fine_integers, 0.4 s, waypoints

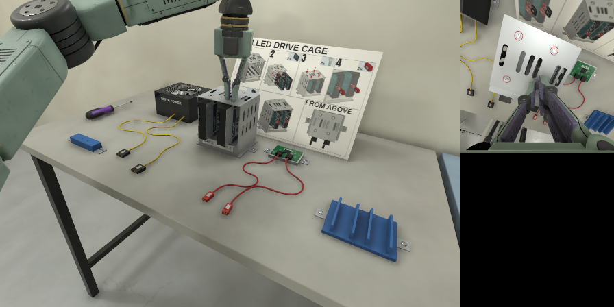R 796 -84 164, 0 0 -100, 25 -97 0, 5. Base. Camera 202 -330 368, 80 32 -51, 40 -92 4
79592,-8399,16419,-31137,-4006,-65,523,0,0,0

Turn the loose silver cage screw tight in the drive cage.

79412,-8948,16225,-29723,10097,39,546,-2,5,1
